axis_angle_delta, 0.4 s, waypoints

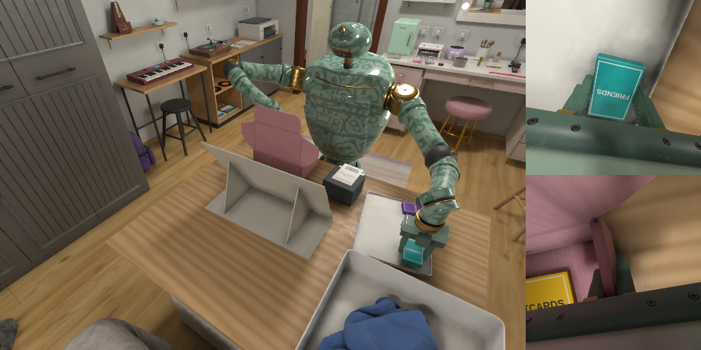R 477 -211 21, 43 1 -90, 1 -100 0, 9. L 628 463 16, -1 0 -100, -15 99 0, 54. Base. Camera 1296 396 727, -63 -46 -62, -57 82 -2

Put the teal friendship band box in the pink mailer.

right position: 0.0 0.0 -0.6; rotation: 0.09 -0.96 -0.27 0.6; gripper: 0.8
left position: 0.1 -0.3 3.2; rotation: 0.01 0.04 1.00 3.5; gripper: 5.2
